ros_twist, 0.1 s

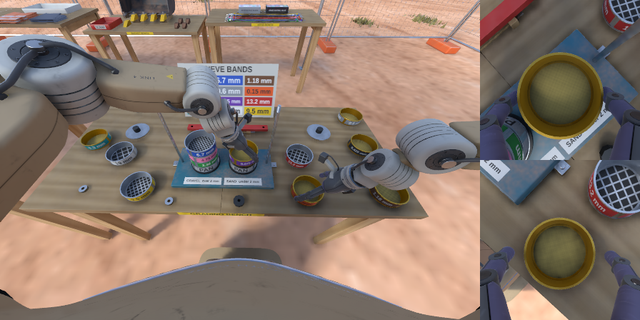R 353 -236 57, 31 25 -92, 64 -77 0, 121, tips 0 -69 146, 0 68 147. L 473 -4 91, 31 -27 -91, -64 -76 0, 102, tips 0 60 147, 0 -59 147. Base. Camera 98 -1 544, 59 1 -80, 2 -100 0

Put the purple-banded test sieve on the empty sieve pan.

right_twist: {linear: {x: 0.002, y: 0.002, z: -0.011}, angular: {x: 0.00, y: 0.00, z: 0.00}}
right_gripper: {position: 0.121}
right_thumb: {thumb_x: 0.000, thumb_y: 0.000, thumb_z: 0.000}
right_index: {index_x: 0.000, index_y: 0.000, index_z: 0.000}
left_twist: {linear: {x: 0.000, y: -0.004, z: -0.008}, angular: {x: 0.00, y: 0.00, z: 0.00}}
left_gripper: {position: 0.087}
left_thumb: {thumb_x: 0.000, thumb_y: 0.000, thumb_z: 0.000}
left_index: {index_x: 0.000, index_y: 0.000, index_z: 0.000}
cmd_vel: {linear: {x: 0.000, y: 0.000}, angular: {z: 0.00}}
